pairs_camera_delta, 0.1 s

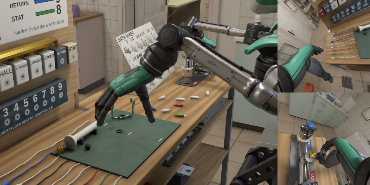R 338 -166 1911, 1 93 36, 91 -17 39, 26, tips 15 26 124, 24 67 125, 6 68 125, -10 42 56, -22 42 51. L -29 59 879, 0 93 37, 100 1 -1, 96, tips 15 12 123, 21 -106 124, 4 -106 125, -13 -107 122, -28 -104 102. Base. Camera 648, 0 -93 -36

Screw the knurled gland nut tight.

R: position x=+0 y=+0 z=+0 rotation rx=+0.0 ry=-0.5 rz=-0.2 grip=-1 thumb thumb_x=+0 thumb_y=+0 thumb_z=+0 index index_x=-1 index_y=+1 index_z=+0 middle middle_x=+0 middle_y=+0 middle_z=+0 ring ring_x=+0 ring_y=-1 ring_z=+0 little little_x=+1 little_y=-1 little_z=+1 | L: position x=+0 y=+0 z=+0
